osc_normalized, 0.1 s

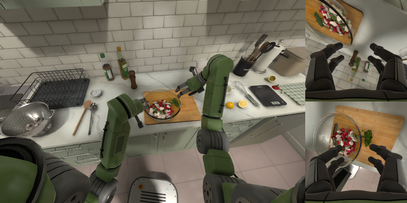R 591 -127 1122, 23 36 -91, 49 -85 -21, 66, tips 18 -41 146, 18 41 146, -18 41 146, -18 -41 146. L 448 126 1121, 58 0 -82, -44 85 -31, 65, tips 18 41 146, 18 -40 146, -18 -40 146, -18 41 146. Camera 108 8 1621, 62 7 -78, 11 -99 0

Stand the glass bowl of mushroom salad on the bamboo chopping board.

[-0.001, 0.005, -0.005, 0.000, 0.000, 0.000, -0.05, 0.000, 0.000, 0.000, 0.000, 0.000, 0.000, 0.000, 0.000, 0.000, 0.000, 0.000, 0.000, -0.001, 0.004, -0.009, 0.000, 0.000, 0.000, -0.04, 0.000, 0.000, 0.000, 0.000, 0.000, 0.000, 0.000, 0.000, 0.000, 0.000, 0.000, 0.000]
